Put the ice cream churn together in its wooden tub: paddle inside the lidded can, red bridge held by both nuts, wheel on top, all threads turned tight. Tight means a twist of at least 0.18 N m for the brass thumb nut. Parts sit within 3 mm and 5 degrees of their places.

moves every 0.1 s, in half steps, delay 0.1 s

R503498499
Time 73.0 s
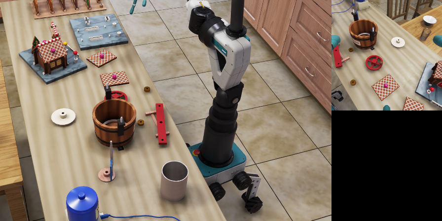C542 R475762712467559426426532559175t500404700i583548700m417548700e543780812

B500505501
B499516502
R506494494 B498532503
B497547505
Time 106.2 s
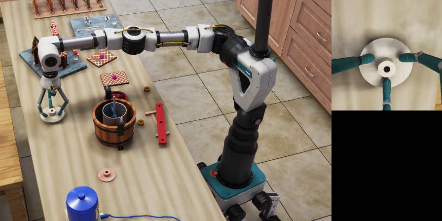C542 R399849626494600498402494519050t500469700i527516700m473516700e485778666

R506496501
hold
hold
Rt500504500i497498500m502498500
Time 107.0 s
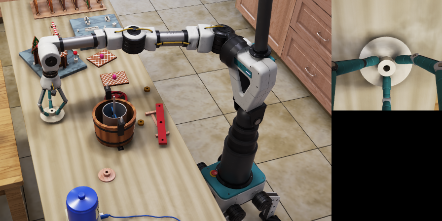C542 R399849626494600498402494519030t500480700i519511700m481511700e485778666

Rt500506498i494496498m506497498
Rt500516494i480488492m520488492
Rt500526489i468481485m532481485
Rt500527489i464480483m535479483
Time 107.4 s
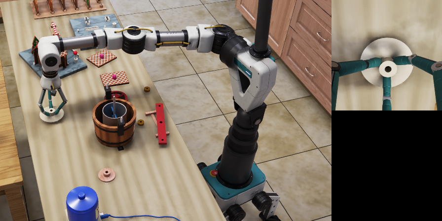C542 R399849626494600498402494519025t500484699i517510699m482510699e485778666

Rt500527489i463480482m537478481
Ri462480481m538477480
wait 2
R510480499i462481481
R514460499
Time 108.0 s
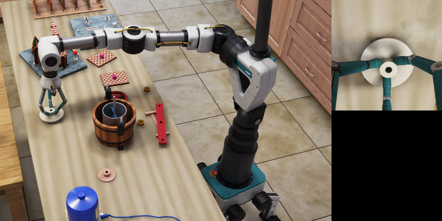C542 R399849626494600498402494519024t500485698i517509699m482511699e485778666

R530432492
R549414487500498500500m538479481
R568402480500496500500
R580396478500494500500
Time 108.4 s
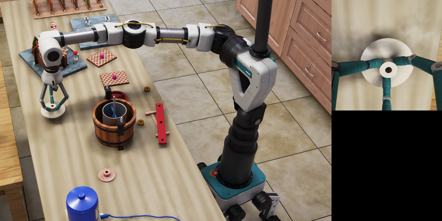C542 R402840624493600498402494519024t500485698i516509699m482510699e485773672

R585396474500492500500i462482481m538478481e510444550
R588396473500492500500
R591398472500492500500
R592402471500494500500
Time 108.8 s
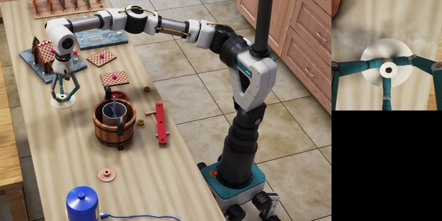C542 R416822620492600498401493515024t500486698i516510699m482510699e486762683

R592404471500494500500
R594404470503492499500
R598408467503492499500
R601414467501492498500t500525490i462482481m539480480
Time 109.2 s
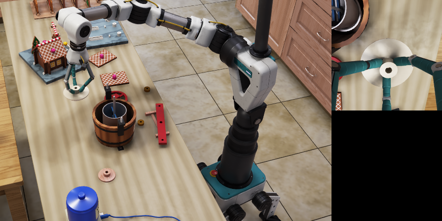C542 R432805615492600498401492511024t500486698i516510699m482510699e489753687

R598430467500494500500
R594446470
R577470476
R558486481
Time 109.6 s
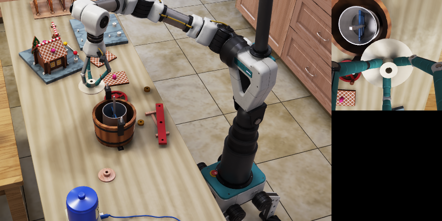C542 R449792609491600498401492507024t500486698i516510699m482511699e491747688

R532496489
hold
hold
Rt500524491i461483481m540480480
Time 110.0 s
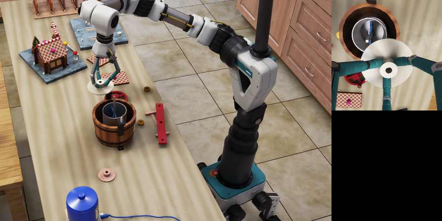C542 R456791607492600498401492507024t500486698i516510699m482511699e491746688

hold
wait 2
R503498499
R501498498
hold
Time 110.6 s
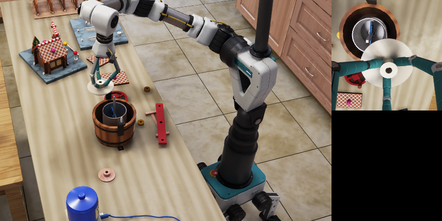C542 R456791607492600498401492507024t500486698i516511699m482511699e491746688

hold
hold
R520500493t499523491m541481480
R538502487502498501500
R559506479503498502500e504492498
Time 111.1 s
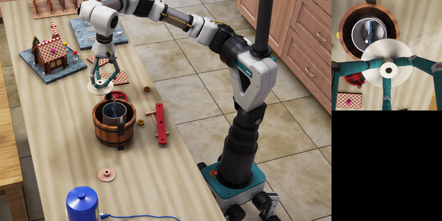C542 R456791607492600498401492507024t500486698i516511699m482511699e491746688

R570510476503500502500e503492495
R564518478
R547526484
R526530492500500500500
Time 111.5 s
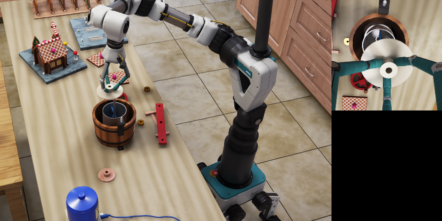C542 R466793603491600500401491506024t500486698i516511699m482511699e492745687

R511532497t499522492i460483481
R504534500
R504540500
R504550500
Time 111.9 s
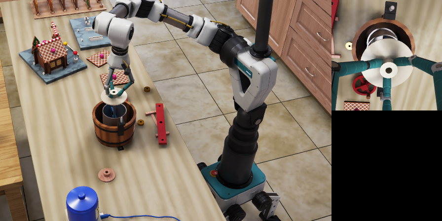C542 R469799602491600500401491506024t500486698i516511699m482511699e491747687

R504556500
R504556500t499522492m542481479
R504550500
R504542500
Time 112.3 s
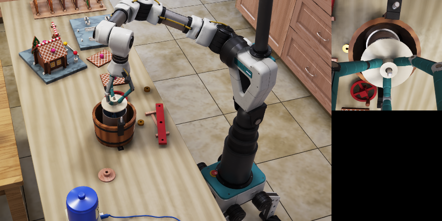C542 R469809602491600500401491506024t500486698i516511699m482511699e489752689

R502532501
R502526501
R501526503t499521493
R501526503
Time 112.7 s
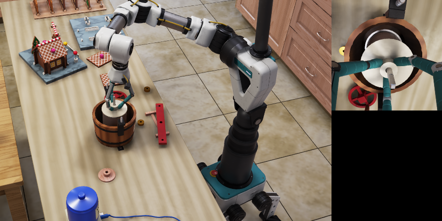C542 R470816602491600500401491506024t500486698i516511699m482511699e488755690

R500526504
R500526504
Rt500526489i464478482m537477482
hold
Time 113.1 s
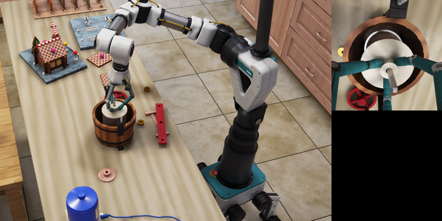C542 R470818602490600499401490506024t500486698i516511699m483512699e488756691

hold
hold
R500510500t500519493i472484488m529482488
R503502499t500506498i490495497m510494497
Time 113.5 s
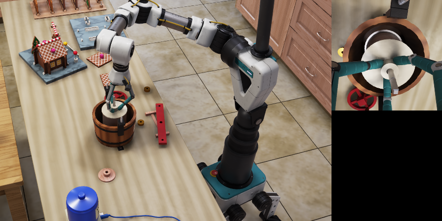C542 R470818603490600499401490506023t500487697i517509699m482512699e488757691

R503500499t500499500i500501500m499500500
Rt500499500i501501500m499500500
R504500500t500498500i501501500m499500500
Rt500498500i501501500m499500500
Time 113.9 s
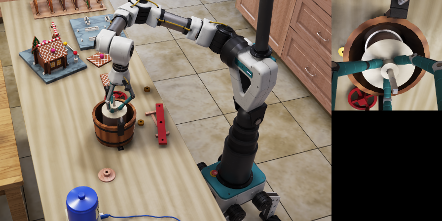C542 R470818603491600500401491506027t500485697i519510699m480513699e488757690

Rt500493501i504503500m496502500
Rt500490502i504503500m494502500
Rt500488502i504503500
R503498499t500488503i501501500m499500500
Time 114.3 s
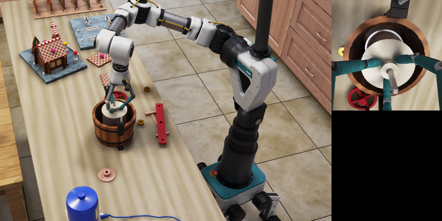C542 R470818603491600500401491506035t500481697i523513699m477514699e488756690

R503486499t500489503m502499500e502492501
R503466499t500490503e504484500
R504436498t500493502e509470496
R505406499499500502500t500498499i503502500m496502500
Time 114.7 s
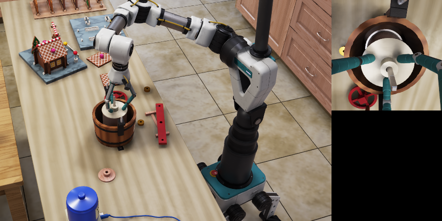C542 R470816603491600500401491506045t500468700i524514699m477514699e488755690

R509386501493498508500t500496499i508505501m491505501
R511376504484498516500t500493499i511506500m489506500
R522382510477496524500t500494500m492504500
R530400516472496528500m496502500
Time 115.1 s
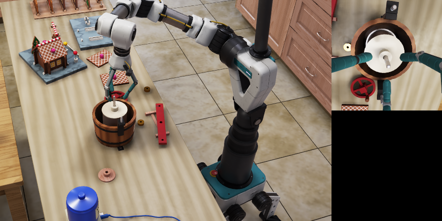C542 R470798602487599496401487506060t500462700i531518700m469518700e491747691

R550434522469494528500i501501500
R567470528469494528500e521506598
R586514535472494528500e520522604
R595552535473494526500e520534600
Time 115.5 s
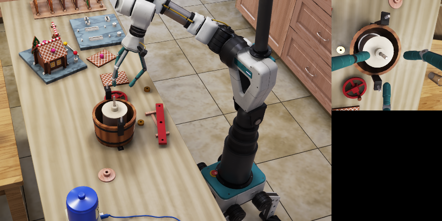C542 R476784605471593477404472507068t500459700i535520699m465520699e495745705

R595584535479494520500
R592598533485492514500
R585602529494492506500
R583602525501494498500
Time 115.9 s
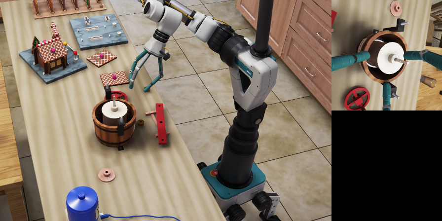C542 R491796610459583463409459508068t500459700i535520699m465520699e498750720

R576602521512494488500e492526502
R572604519518494481500e487522487
R564602517527494474500
R557602513529494471500
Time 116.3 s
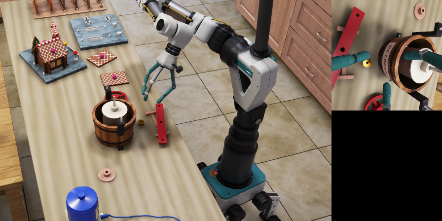C542 R505814615464586465407462503068t500459700i535520699m465520699e496755721

R547600507528496472500
R536596502523496476500
R522578499515498486500e483530474
R509558496
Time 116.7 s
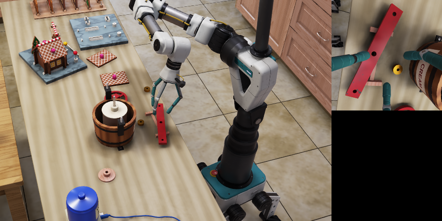C542 R515833618480596480402478496068t500459700i535520699m465520699e491760712

R502532497
R502512497
R504500498500500500500
hold
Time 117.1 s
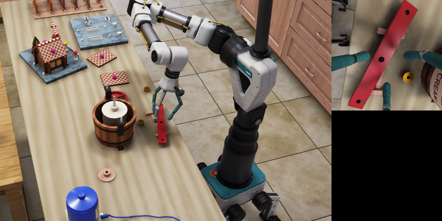C542 R516841618483597483402481495068t500459700i535520699m465520699e490763709

hold
R499502497505500496500
R499506495508500491500
R495512492516500484500
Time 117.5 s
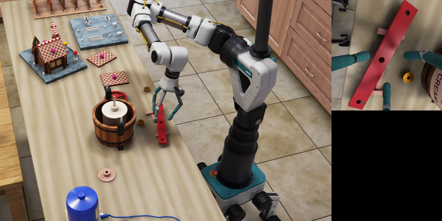C542 R516842617483597483402482494068t500459700i535520699m465520699e490763708

R494516490522500478500
R496518491522500478500
R497522494520500482500
R499526497512500488500
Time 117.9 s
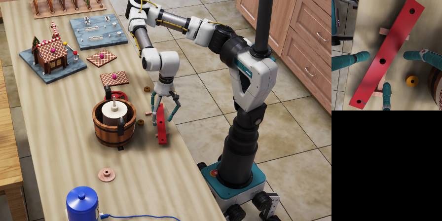C542 R515845617495600495400494493068t500459700i535520699m465520699e488765703

R501528498
R503520499
hold
hold
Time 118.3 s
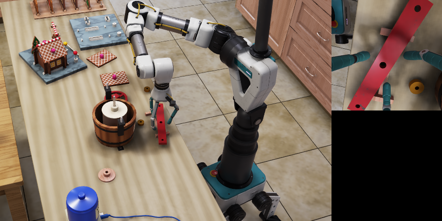C542 R515849617500600500400500493068t500459700i535520699m465520699e487768700

hold
Rt500503500i498499500m502499500
Rt500509500i493496500m507496500
R503498499t500512500i490494500m510494500
Rt500513500i490494500m510494500
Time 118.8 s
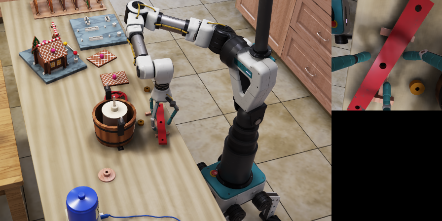C542 R515850617500600500400500493062t500463700i533519699m467519700e487768700

Rt500513500i490494500m511494500
Rt500500499i490494500m501500500
Rt500504499i498498499m502498499
Rt500508497i496494497m506494497
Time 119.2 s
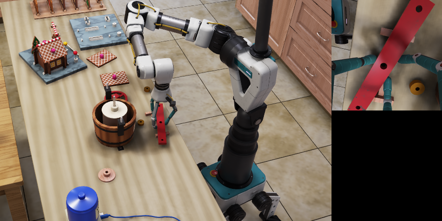C542 R515850617500600500400500493042t500472701i522515700m477515700e487768700

Rt500515496i494493496m511491496
Rt500515496i490491496m512490496
Rm510490497
Rt500513497i492490497m507489497
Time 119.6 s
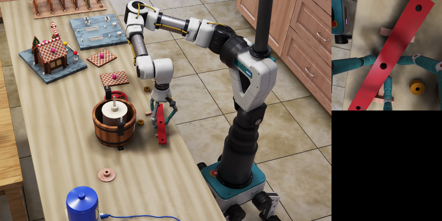C542 R515850617500600500400500493037t500473699i520514698m481514698e487768700

hold
Ri494489498
Ri495489498m505489498
hold
R503496499
R503482499
R499462497i496489497m505488497e506480506
R488434493500498500500
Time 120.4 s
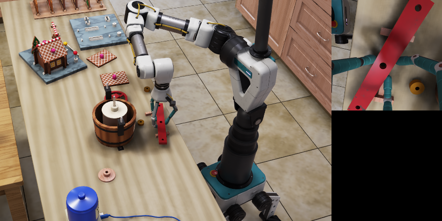C542 R515849617500600500400500493037t500472700i519513699m481513699e487768700

R477410489500494500500
R461396484500488500500i497490498m504489497
R448388481500484500500
R442384477502482501500i491493497m510493497e508458495
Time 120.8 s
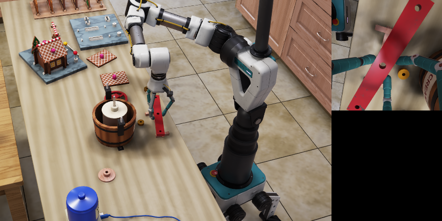C542 R510834615500600499401500488037t500472700i519512698m480512698e488762701

R440384476502482501500e509456489
R436386474502482501500
R434390475500482500500i492491497m506491497
R430394473500482500500
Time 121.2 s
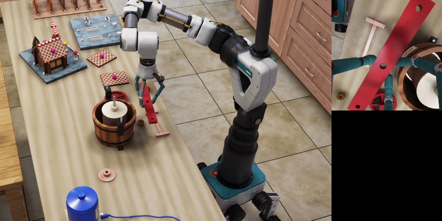C542 R498814611500600500403500477034t500473700i517514698m484514698e489754698

R426402472499482502500i493492497m507492497
R422418470499486502500
R424440471499488502500e503480463
R437468477e501490470
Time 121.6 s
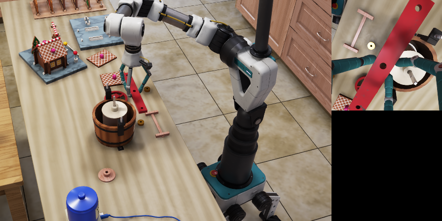C542 R484798606501600499405501468034t500473700i516514698m484514698e490749692

R452488483e500498481
R475496492e498504492
R490498497e499502495
hold
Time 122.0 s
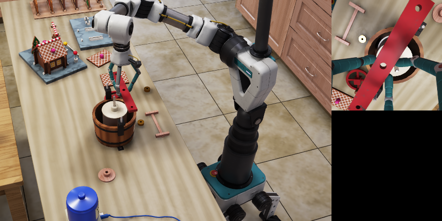C542 R476796603501600500406500466034t500473700i516514698m484514698e491748688

hold
hold
R488498497502500501500
R471502494503500499500
R456512492
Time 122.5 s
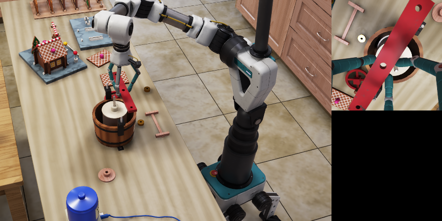C542 R475796603500600500406500466034t500473700i516514698m484514698e491748687

R454520491504500498500m505491498
R468522495
R486518496
R498516499
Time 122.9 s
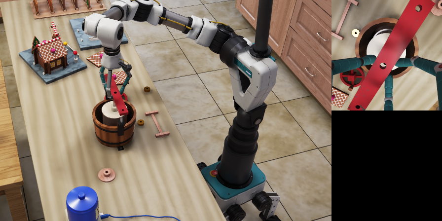C542 R467799602502600502406502466034t500473700i516514698m484514698e490750684

R503516499
R504520500
R504520500
R503518502
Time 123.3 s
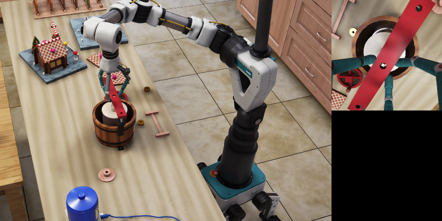C542 R467803602502600502406502465034t500473700i516514698m484514698e489751684

R502516501i495491498m506491497
R502520501
R503524499i494492497m506492497
R503524499
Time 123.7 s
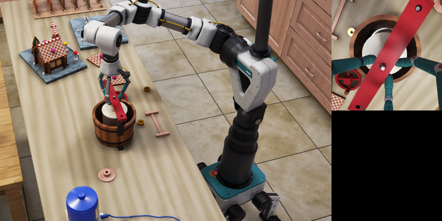C542 R466807602501600502406502465034t500473700i516514698m484514698e488753685

R503522499
hold
R505504499
hold
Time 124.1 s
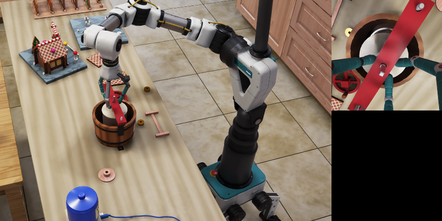C542 R466812602501600502406502466033t500473700i516513697m485514698e488756686

hold
R503498499
R503500499t500510497i496494498m504494498
Rt500503499i499498499m501498499
R503498499t500499500i501500500m499500500
Rt500499500i501500500m499501500
Rt500498500i502501500m498501500
Rt500498500i502501500m497501500
